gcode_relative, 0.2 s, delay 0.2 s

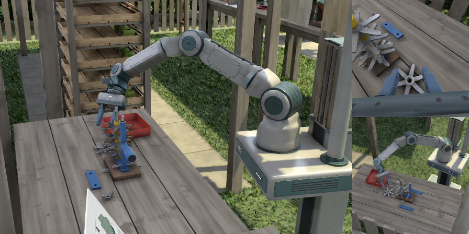R 648 -293 113, 35 61 -71, 87 -50 0, 46. Camera 668 1321 791, -17 -91 -38, -98 18 1

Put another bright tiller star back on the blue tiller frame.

G91 G1 X-4.3 Y-2.9 Z-11.4 A0.1 B0.0 C-0.2 S45.6
